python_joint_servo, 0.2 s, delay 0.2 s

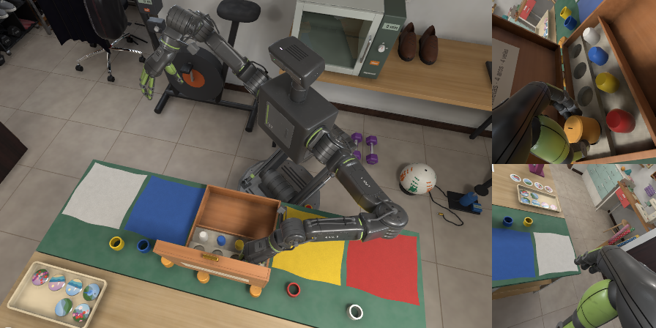R joints 146 41 -96 84 -76 98 -137, 441 -216 1169, 0 0 -100, 100 0 0, 96, tips 15 -12 123, 21 106 124, 4 106 125, -13 107 122, -28 104 102. L joints 128 77 -123 112 87 -53 -3, 480 351 847, 14 19 -97, -82 57 -1, 33, tips 16 -22 124, 24 -69 125, 7 -70 125, -10 -43 56, -22 -42 51. Torso joints 228. Base. Camera 669 536 1864, -33 -43 -84, -81 59 1
right.servo_j([2.548, 0.721, -1.681, 1.464, -1.334, 1.707, -2.395])
right.gripper.move(0.096)
right.move_thumb(0.015, -0.012, 0.123)
right.move_index(0.021, 0.106, 0.124)
right.move_middle(0.004, 0.106, 0.125)
right.move_ring(-0.013, 0.107, 0.122)
right.move_little(-0.028, 0.104, 0.102)
left.servo_j([2.240, 1.342, -2.154, 1.947, 1.521, -0.923, -0.060])
left.gripper.move(0.033)
left.move_thumb(0.016, -0.022, 0.124)
left.move_index(0.024, -0.069, 0.125)
left.move_middle(0.007, -0.070, 0.125)
left.move_ring(-0.010, -0.043, 0.056)
left.move_little(-0.022, -0.042, 0.051)
torso.move(0.228)
base.move(0.000, 0.000, 0.000)

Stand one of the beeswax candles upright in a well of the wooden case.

left.servo_j([2.218, 1.346, -2.160, 1.953, 1.501, -0.900, -0.054])
left.gripper.move(0.018)
left.move_thumb(0.016, -0.038, 0.121)
left.move_index(0.023, -0.061, 0.123)
left.move_middle(0.006, -0.062, 0.123)
left.move_ring(-0.010, -0.044, 0.055)
left.move_little(-0.021, -0.041, 0.052)
